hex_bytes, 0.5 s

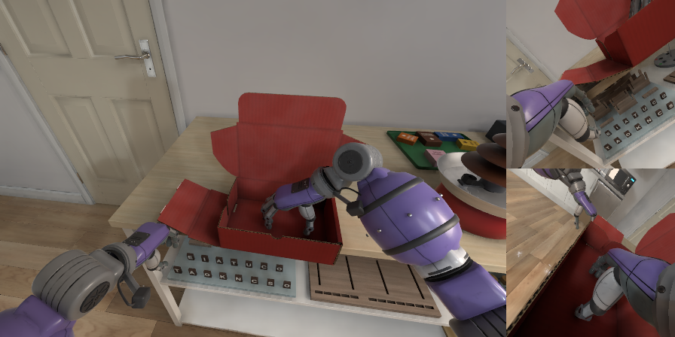R 82 421 339, 0 100 2, -97 -1 23, 72, tips 17 3 124, 21 90 125, 4 90 125, -13 91 122. L -199 468 297, 5 96 26, -20 27 -94, 31, tips 15 -24 124, 21 -70 125, 4 -70 125, -12 -70 122. Base. Camera 1197, 0 60 80, 100 0 0

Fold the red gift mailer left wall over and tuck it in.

80080080080080080043A7DD80580480080080080080080080080080088C6BF5517F38E4B67AB4800800800800800800800800800800800800800800800
